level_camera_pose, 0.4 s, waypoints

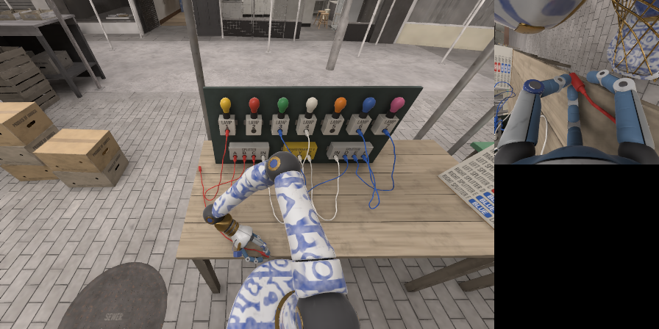R 65 765 266, 76 55 -35, -50 83 24, 22, tips 0 -18 147, 24 13 147, -12 -1 146. Base. Head 0 46. Camera 775, 0 72 70, 100 0 0
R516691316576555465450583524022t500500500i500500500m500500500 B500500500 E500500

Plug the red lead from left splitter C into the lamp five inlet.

R516686316575555465450583523010t500506498i493497498m505503498 E499500
